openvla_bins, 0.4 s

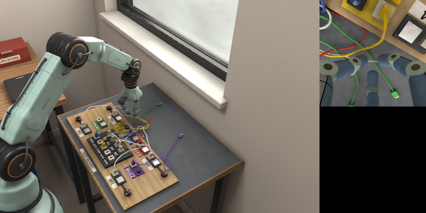R -127 25 1417, 0 79 61, -54 -51 67, 18, tips 0 -17 147, 15 8 147, -15 9 147. Base. Camera 934, 0 -79 -61

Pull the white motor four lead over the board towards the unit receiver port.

128 138 136 128 127 127 33 128 128 128 128 128 128 128 128 128 128 128 128
